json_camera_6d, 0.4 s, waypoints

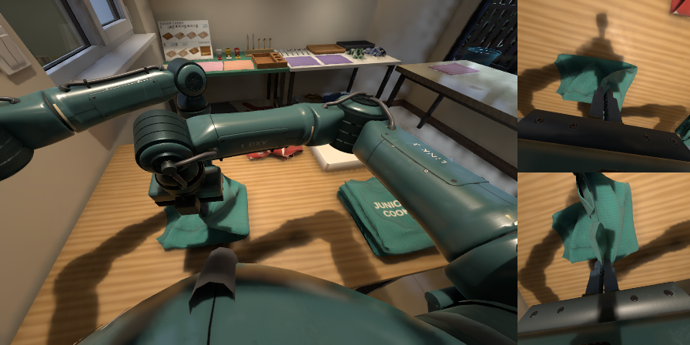R -124 75 401, -4 53 85, 99 -8 10, 4. L -141 -32 505, 0 74 67, 99 -8 9, 4. Base. Head -10 46. Camera 1312, 0 -69 -72
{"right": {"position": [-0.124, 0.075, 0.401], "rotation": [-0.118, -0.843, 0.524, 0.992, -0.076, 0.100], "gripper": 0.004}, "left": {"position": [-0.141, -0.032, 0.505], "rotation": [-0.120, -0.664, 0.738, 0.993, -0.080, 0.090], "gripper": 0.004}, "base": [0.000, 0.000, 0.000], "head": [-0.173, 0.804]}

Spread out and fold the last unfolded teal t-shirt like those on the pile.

{"right": {"position": [-0.171, 0.099, 0.415], "rotation": [-0.132, -0.844, 0.520, 0.991, -0.099, 0.089], "gripper": 0.001}, "left": {"position": [-0.191, -0.009, 0.518], "rotation": [-0.132, -0.661, 0.739, 0.991, -0.103, 0.084], "gripper": 0.001}, "base": [0.000, 0.000, 0.000], "head": [-0.174, 0.805]}
